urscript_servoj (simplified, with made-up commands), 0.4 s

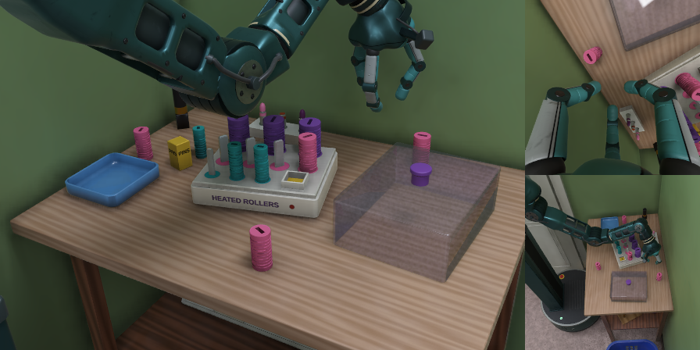R joints 11 44 75 -30 -85 -134, 642 -168 935, 13 -3 -99, -47 88 -9, 42, tips 0 -29 153, 25 15 153, -25 15 152. Torso joints 643. Camera -260 -420 1309, 77 41 -49, 44 -89 -5
servoj([0.1975, 0.7760, 1.3112, -0.5195, -1.4756, -2.3451])
rq_move(183)
set_thumb([0.000, -0.029, 0.153])
set_index([0.025, 0.015, 0.153])
set_middle([-0.025, 0.015, 0.152])
set_torso([0.643])

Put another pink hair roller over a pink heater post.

servoj([0.2642, 0.8978, 0.9436, -0.6227, -1.3210, -2.0546])
set_index([0.026, 0.015, 0.153])
set_middle([-0.026, 0.015, 0.152])
